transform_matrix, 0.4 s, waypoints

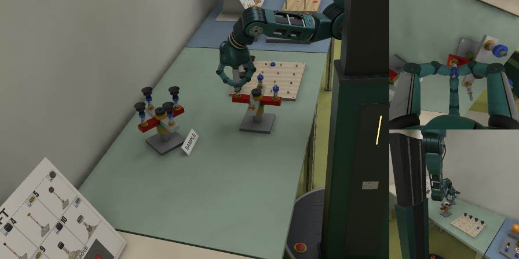R 3 397 138, 0 0 -100, -46 -89 0, 15, tips 0 -16 135, 14 8 136, -13 8 136. Base. Camera -1213 316 877, 79 15 -59, 10 -99 -12
matrix: 0.888 -0.460 -0.001 0.003 -0.460 -0.888 0.000 0.397 -0.001 0.000 -1.000 0.138; gripper: 0.015; thumb: 0.000 -0.016 0.135; index: 0.014 0.008 0.136; middle: -0.013 0.008 0.136
base: 0.000 0.000 0.000

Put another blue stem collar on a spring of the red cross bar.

matrix: 0.886 -0.463 -0.003 0.003 -0.463 -0.886 -0.004 0.397 -0.001 0.005 -1.000 0.135; gripper: 0.001; thumb: 0.000 -0.014 0.135; index: 0.010 0.004 0.134; middle: -0.009 0.004 0.133
base: 0.000 0.000 -0.001
